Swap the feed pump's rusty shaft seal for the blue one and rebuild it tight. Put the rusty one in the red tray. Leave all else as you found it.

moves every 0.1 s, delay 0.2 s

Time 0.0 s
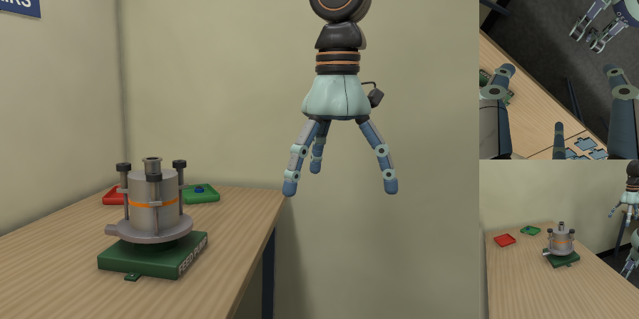C512 R531537382500600500509500400142t500418647i571541647m429541647e605441349

hold
B501499499
B503496498
B505493496
B508489494
B511485491
B514481489
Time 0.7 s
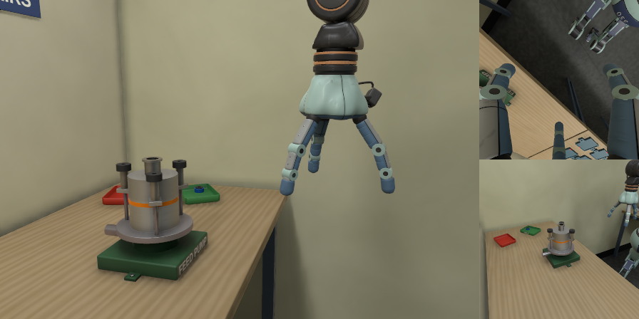C512 R530537383499600500508500400142t500418647i571541647m429541647e604441350

B516478487
B518475486
B520472484
B522470483
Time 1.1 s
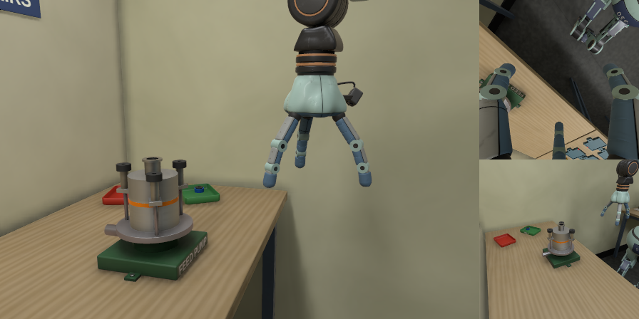C512 R525537393499600500505500400142t500418647i571541647m429541647e598441358

B523468481
B524466480
B526464479
B527463479
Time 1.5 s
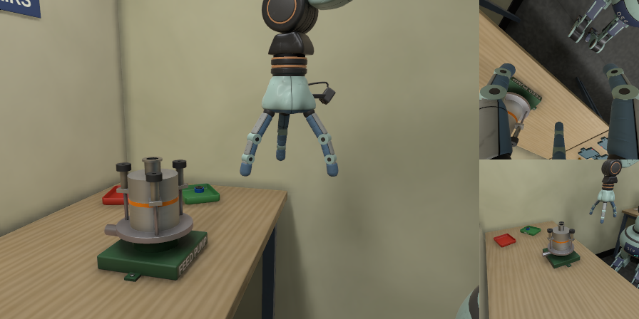C512 R516537410500600500500500400142t500418647i571541647m429541647e588441371

B527462479
B527462478
B528461477
B528461477
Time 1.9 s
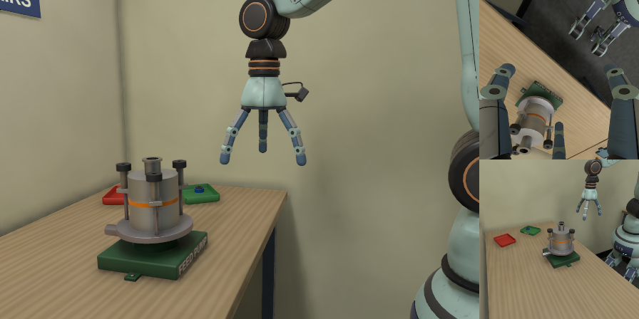C512 R508537432500600500494500400142t500418647i571541647m429541647e576441388

B528461478
B527462479
B525464480
B524466480
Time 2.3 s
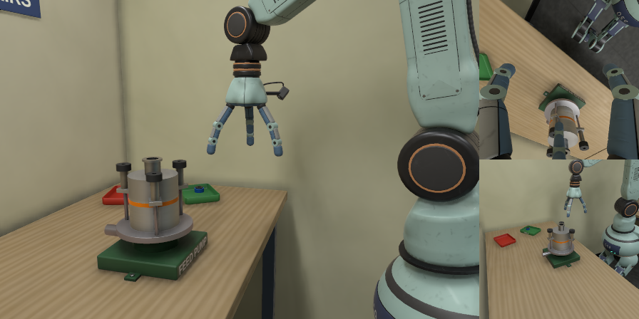C512 R500537455500600500487500401142t500418647i571541647m429541647e565441406

B523468481
B521471483
B520473485
B517477486
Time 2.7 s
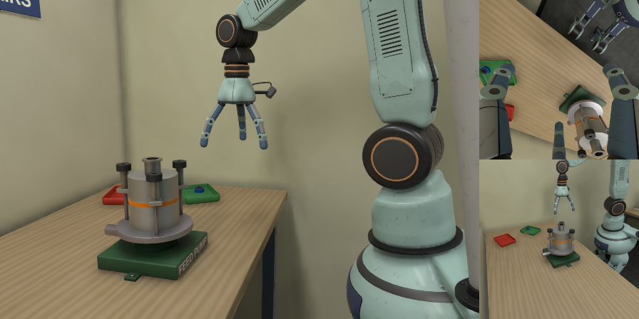C512 R495537476500600500481500402142t500418647i571541647m429541647e557441423

B515479488
B513482490
B511486492
B508490494
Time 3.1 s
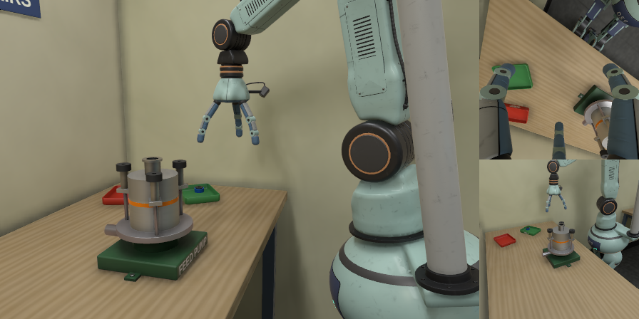C512 R492537491500600500476500403142t500418647i571541647m429541647e551441436

B505494496
B502497498
hold
hold
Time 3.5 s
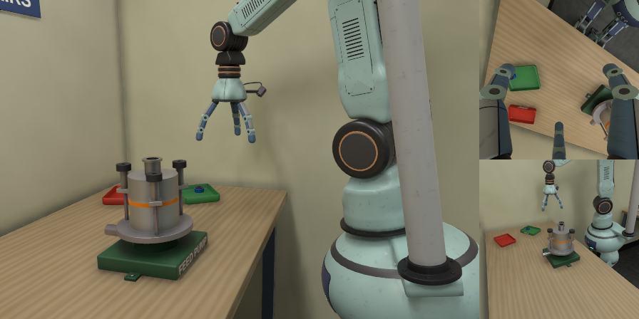C512 R490537498500600500474500403142t500418647i571541647m429541647e549441442

hold
hold
R498497497500503500500t500503500i497498500m503498500
R495491493500507500500t500512500i490494500m510494500
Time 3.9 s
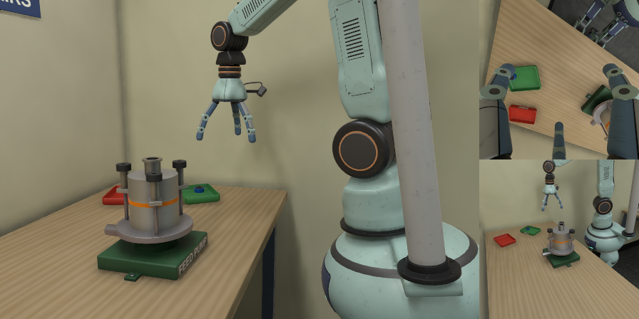C512 R490537498500600500474500403142t500418647i571541647m429541647e549441442

R489479483500516500500i490494500m510494500
R482467472500525500500t500510499i492495499m508495499
R476459463500533500500t500501501i496498501m504498501
R473458459500539500500t500513502i481489502m519489502
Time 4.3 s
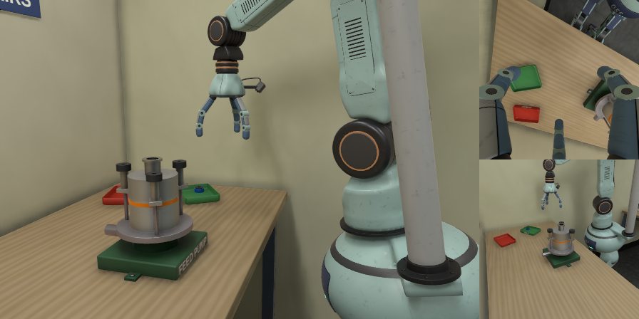C512 R488532494500600500462500407127t500428647i562535647m438536647e551441440

R472466456499541500500t500499500i499500500m501500500
R472477456499540500500t500499499
R471488456499541500500t500496498
R471497457499541500500
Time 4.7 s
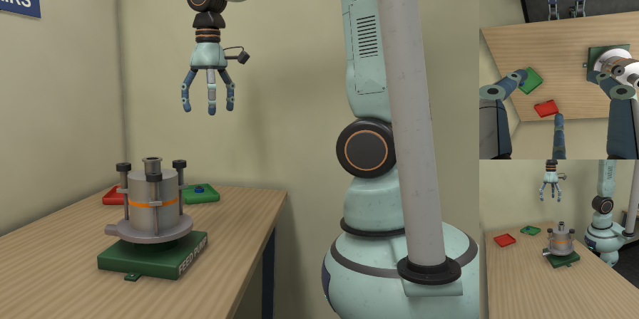C512 R477515477500600501419501441102t500437648i550529649m450529649e555440439

R470500456499541500500
R471501456500540501500
R471501455500541501500
R471501456499541501500
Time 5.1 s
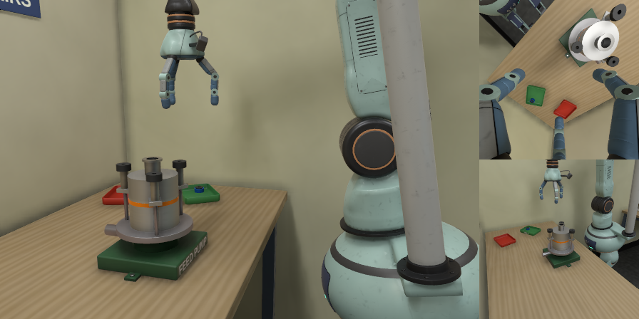C512 R464512457501600501400501499117t500433646i557533647m443533647e550441443

R471501457499541501500
R471501456499541501500
R473501459499538500500
R476501464499533500500
